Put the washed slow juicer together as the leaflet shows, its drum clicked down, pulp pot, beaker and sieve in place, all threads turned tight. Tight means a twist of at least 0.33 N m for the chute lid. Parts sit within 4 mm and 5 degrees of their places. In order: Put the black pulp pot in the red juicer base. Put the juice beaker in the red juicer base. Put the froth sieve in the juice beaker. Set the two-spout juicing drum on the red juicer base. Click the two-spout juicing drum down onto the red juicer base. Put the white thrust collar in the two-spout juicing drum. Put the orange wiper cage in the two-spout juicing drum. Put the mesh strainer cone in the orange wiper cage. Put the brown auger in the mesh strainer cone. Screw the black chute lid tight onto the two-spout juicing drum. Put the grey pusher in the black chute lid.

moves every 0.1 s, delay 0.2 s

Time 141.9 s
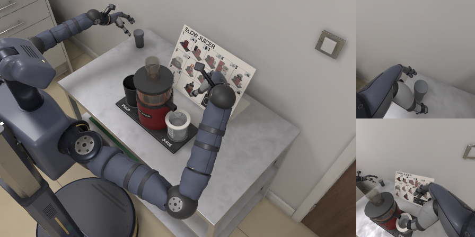C553 R525708437449576540561500579069t515505624i524589625m506589625r490540566l479539560e508720340 L444777603567574495492501400087t515504625i524403626m506402625r490460566l478461560e346749531

hold
hold
hold
L504507500t500497500i499502500m500505501
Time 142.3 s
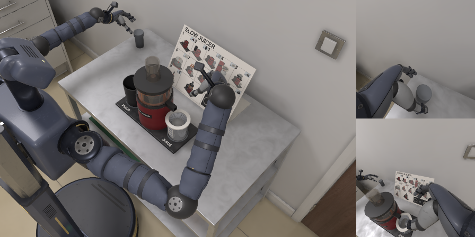C553 R525708437449576540561500579069t515505624i524589625m506589625r490540566l479539560e509720340 L445778609567574499498499400087t515504625i524403626m506402625r490460566l478461560e352748532

L508513499t500496500i499503500
L511517499t500496500m500505500
L512519499t500496500i500503500m500504500
L512518499t500496500m500504500
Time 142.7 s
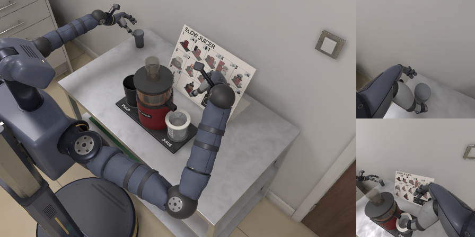C553 R525708437449576540561500579069t515505624i524589625m506589625r490540566l479539560e509720340 L447782609567574499498500400080t515501625i523405626m506407626r490460566l478461560e354750531

L509516500t500496500i500502500m500505500
L506512500t500496500i500502500m500505500
L505509500t500496500i500502500m500505500
L503504500i500502500m500505500
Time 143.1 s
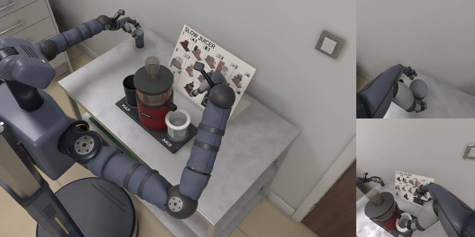C553 R525708437449576540561500579069t515505624i524589625m506589625r490540566l479539560e509720340 L452789609567574499498500400072t515496625i523408626m506412626r490460566l478461560e359752530

Lt500497500i500502500m500505500
Lt500497500i500502500m500505500
Lt500496500i500502500m500505500
Li500503500m500505500
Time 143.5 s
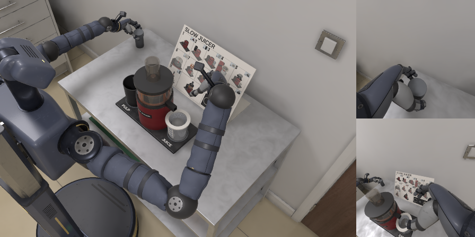C553 R525708437449576540561500579069t515505624i524589625m506589625r490540566l479539560e509720340 L453791609567574499498500400064t515492625i523410626m506418626r490460566l478461560e361753529

Lt500496500m500506500
Li500502500m500501500
Lt500501500i500503500
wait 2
Li500503500
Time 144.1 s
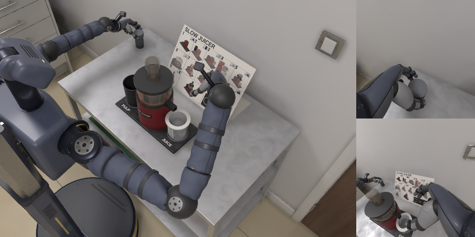C553 R525708437449576540561500579069t515505624i524589625m506589625r490540566l479539560e509720340 L453791609567574499498500400057t515490625i523414626m506422626r490460566l478461560e361753529

L500499500
Li500503500
Li500504500
hold
Li501505500
Li501505500
L500498500i500506500
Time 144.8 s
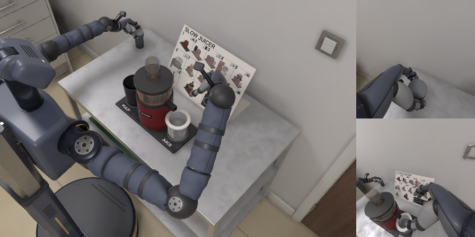C553 R525708437449576540561500579069t515505624i524589625m506589625r490540566l479539560e509720340 L453791609567574499499500400055t515491625i523421626m506422626r490460566l478461560e361753529

L500489499i500507500
L500479497i500502500m500501500
L502468490500501500500t500493500i500503499m500504499r500500499l500500499e489487506
L504461481500503501500t500486499i499506498m500508498r500500497l501500497
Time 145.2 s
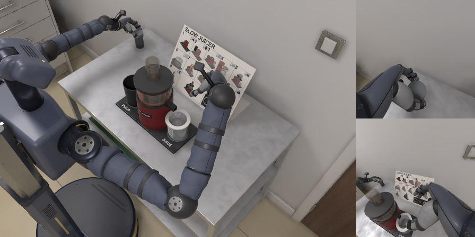C553 R525708437449576540561500579069t515505624i524589625m506589625r490540566l479539560e509720340 L453787608567574499499500400052t515491625i524428626m506422626r490460566l478461560e361752530

L506459471500505501500t501482498i499509498m500509498
L508462464500507500500t500496500i500504501m500504501r500500501l500500501
L509463462500507500500t499497500i501501501m500503501l500500502
L509464461500507500500t499499501i501502501m500503501
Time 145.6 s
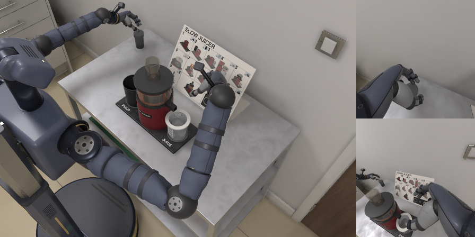C553 R525708437449576540561500579069t515505624i524589625m506589625r490540566l479539560e509720340 L455771599566575496494500400029t516477624i523435624m506430624r490460563l479461557e355747532

L509463461500508500500i500505500m500505500
L509463461499508500500t500496500i500505500m500505500e497487503
L509463461499507500500t500495500i500506500m500505500e498485503
L509463461499507500500t500495500i500506500m500505500e502485503
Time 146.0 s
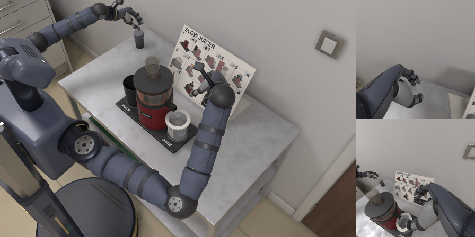C553 R525708437449576540561500579069t515505624i524589625m506589625r490540566l479539560e509720340 L459755582566575489483501401025t515475624i524438626m506434625r490460566l479461559e351744533

L509464461500507500500t500495500i500506500m500505500e504487502
L510464461500507500500t500495500i500506500m500505500e507485502
L509463462500507500500t500495500i500506500m500505500
L509463462499508500500t500495500m500505500
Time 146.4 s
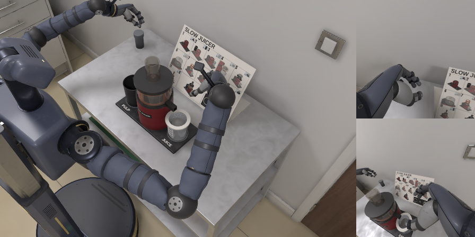C553 R525708437449576540561500579069t515505624i524589625m506589625r490540566l479539560e509720340 L463740564564575483474500404013t515470624i524445626m506440625r490460566l479461559e352737534

L509463461499508500500t500495500m500505500
L509463461500507500500t500495500m500505500
L509463461500507500500t500495500
L509463462500507500500t500495500
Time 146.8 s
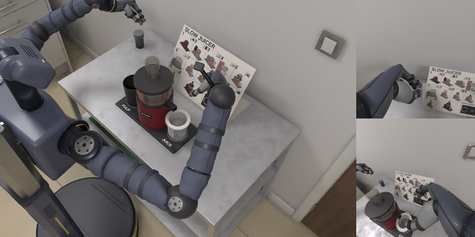C553 R525708437449576540561500579069t515505624i524589625m506589625r490540566l479539560e509720340 L466726550562574476465500407002t515465624i524449626m506446625r490460566l479461559e357730535

L509463462500507500500t500497500
L510464461500507500500t500493497i499504498m500504498r500500499l500500499
L510466459500507500500t501489496i498506497m500506497r500500497l500500497e519476494
L510469458500507500500t501486494i498507497m500507496l501500497
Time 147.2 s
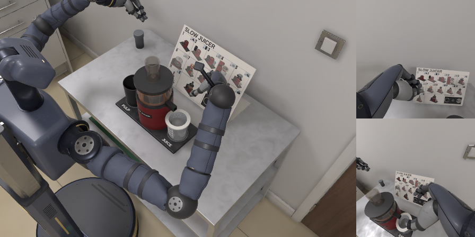C553 R525708437449576540561500579069t515505624i524589625m506589625r490540566l479539560e509720340 L471708530559575470454500411000t515460625i524449626m506449625r490460566l479461559e365722534

L510474455499507500500t501493498i499503499m500503499r500500497l501499497
L511480452499507500500t500498500i499501500m500501500r500500497l501499498
L512488450500507500500r500500497l500500498
L512495449500507500500t500497499i499502499r500499498l500499498
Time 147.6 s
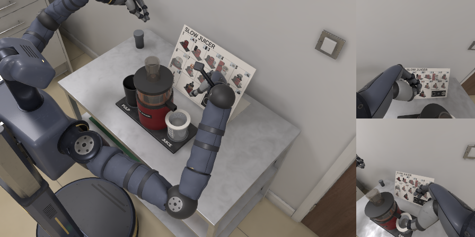C553 R525708437449576540561500579069t515505624i524589625m506589625r490540566l479539560e509720340 L475695511556574463445500416000t515458624i524450625m506451625r490460562l479460556e374712531

L511499451500507500500t500498499l500499499
L509501456500506500500r500499501l500500501
L506507471500504500500t500497499e511499494
L503512485e503503499
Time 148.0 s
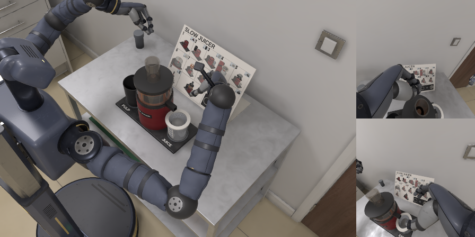C553 R525708437449576540561500579069t515505624i524589625m506589625r490540566l479539560e509720340 L480693492552575459438500422000t515459624i524450625m506450625r490459560l479460554e385708526

L501509495r499500500
hold
hold
hold
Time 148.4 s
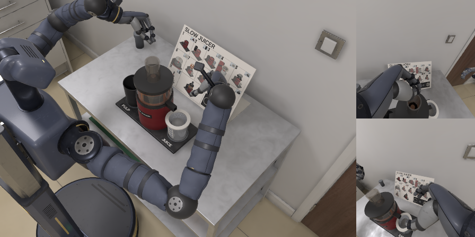C553 R525708437449576540561500579069t515505624i524589625m506589625r490540566l479539560e509720340 L482697483551575457435500424000t515459624i524450625m506450625r490459561l479460555e388708524

L497506508500499500500t500497499m500501499
L494512518500497500500t500508501i501490502m500489502r500500501l500500501
L491518528499496500500t499529502i502469503m501474503r500500502l500500502
L489522535500495500500t500543501i501458501m500456501r500499503l501501503
L488525539500494500500t500537499i500465498r500500502l501501503
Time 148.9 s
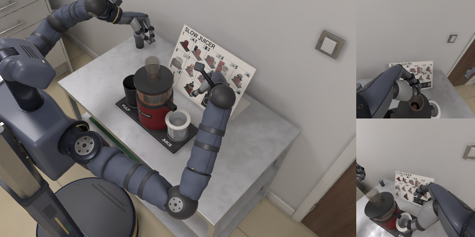C553 R525708437449576540561500579069t515505624i524589625m506589625r490540566l479539560e509720340 L481698485551575458436500423000t515459624i524450625m506450625r490459561l479460555e385710526

L488527541500493500500i498480497m499477497r500500502l500500502
L488528542500493500500l500500501
L488528542500493500500r500501501
L488527542500493500500i500499500r500501501e472516507
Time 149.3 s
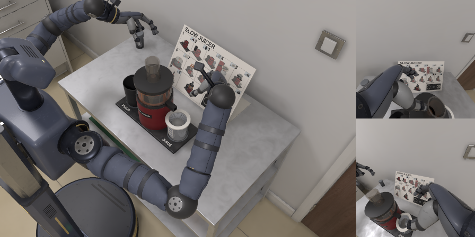C553 R525708437449576540561500579069t515505624i524589625m506589625r490540566l479539560e509720340 L476710503555574462444500417081t515502625i525406626m507406626r490459564l479461559e375720531

L487528541500494500500
L487527541500493500500
L488527542500493500500
L488527542500493500500
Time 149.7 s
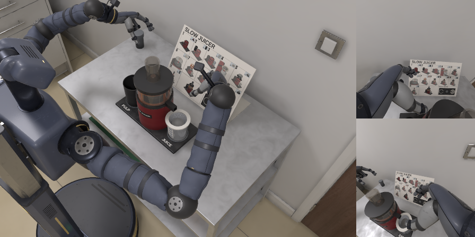C553 R525708437449576540561500579069t515505624i524589625m506589625r490540566l479539560e509720340 L472720519558574467451500413087t515504624i524403626m506403625r490460566l478461559e363728534

L488528541500493500500
L488528541500493500500
L487528542500493500500
L487527542501493500500e484507499
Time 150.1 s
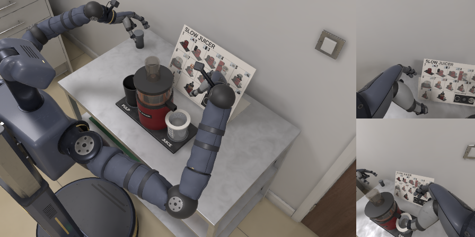C553 R525708437449576540561500579069t515505624i524589625m506589625r490540566l479539560e509720340 L466732537561574473460499408087t515504624i524403626m506403625r490460566l478461559e354735535

L488527541501493500500
L488527541500493500500
L488528541500493500500
L488527542500493500500
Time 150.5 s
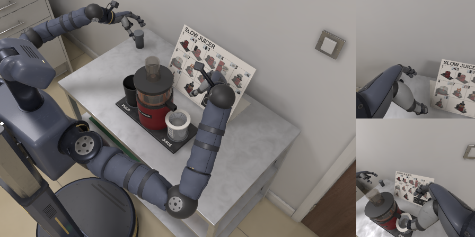C553 R525708437449576540561500579069t515505624i524589625m506589625r490540566l479539560e509720340 L460746558564574481471500404087t515504624i524403626m506403625r490460566l478461559e347739534

L488527542500493500500
L488527541500493500500
L488528541500493500500
L488527541501493500500
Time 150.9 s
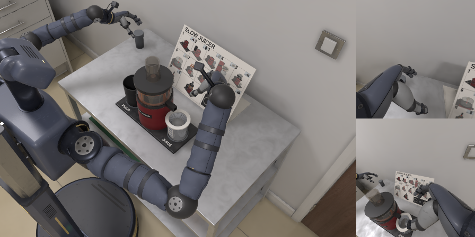C553 R525708437449576540562500579069t515505624i524589625m506589625r490540566l479539560e509720340 L456756574565574486479499402087t515504624i524403626m506403625r490460566l478461559e345744533

L488527541501493500500e505504498
L489525538500493500500
L490522534500494500500
L492518526500495500500
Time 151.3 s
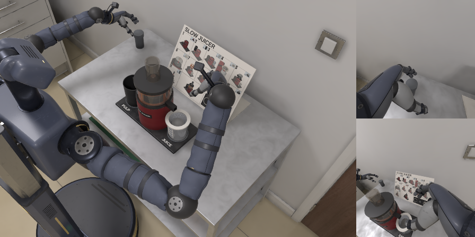C553 R525708437449576540562500579069t515505624i524589625m506589625r490540566l479539560e509720340 L450770595566574493490500400087t515504624i524403626m506403625r490460566l478461559e346747532

L495512518501496500500
L498506509
L499501502500499500500
hold
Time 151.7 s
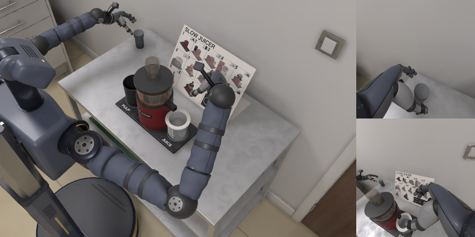C553 R525708437449576540562500579069t515505624i524589625m506589625r490540566l479539560e509720340 L446778607567574498497500400087t515504624i524403626m506403625r490460566l478461559e351748532

hold
L504506500t500495500i500503500m500504500
L507513500i500504500m500505500
L510518499t500495500i500504500m500505500
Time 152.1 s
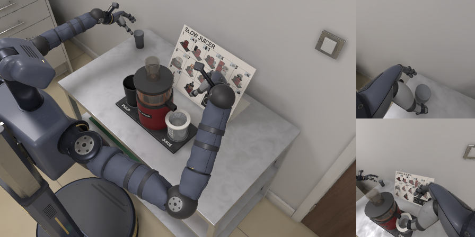C553 R525708437449576540561500579069t515505624i524589625m506589625r490540566l479539560e509720340 L446778608567574499498500400087t515504624i524403626m506403625r490460566l478461559e351748532

L510518500t500495500i500504500m500505500
L511517500t500495500i500504500m500505500
L509515500t500495500i500504500m500505500
L507512499t500495500i500504500m500505500
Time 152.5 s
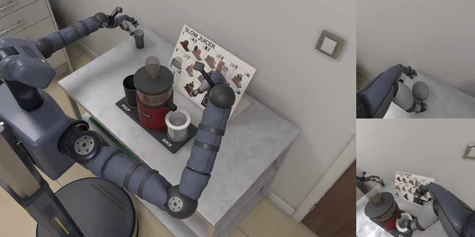C553 R525708437449576540562500579069t515505624i524589625m506589625r490540566l479539560e509720340 L450785607567574498498499400076t515498624i524408626m506408625r490460566l478461559e356751531

L504508500t500495500i500504500m500505500
L502504500t500496500i500504500m500505500
Lt500496500i500504500m500505500
Lt500496500i500504500m500505500
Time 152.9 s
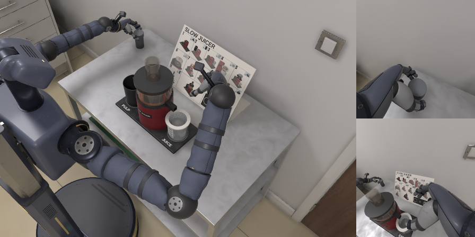C553 R525708437449576540561500579069t515505624i524589625m506589625r490540566l479539560e509720340 L453790607567574498498500400064t515492624i524413626m506415625r490460566l478461559e360753530

Lt500496500i500504500m500505500
Lt500496500i500505500m500505500
Lt500501500i500505500m501500500
Li500505500m500499500
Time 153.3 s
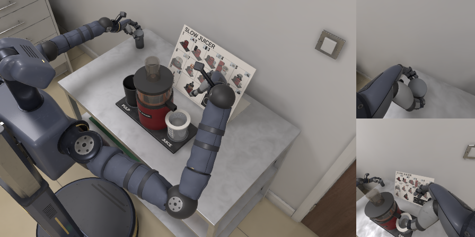C553 R525708437449576540561500579069t515505624i524589625m506589625r490540566l479539560e509720340 L453791607567574499498500400054t515488624i524418626m506420625r490460566l478461559e360753529

Li500505500
Li500506500
Lt500495500i500502500m500503500
Lt501488499i499503499m500506499r500500498l501499498
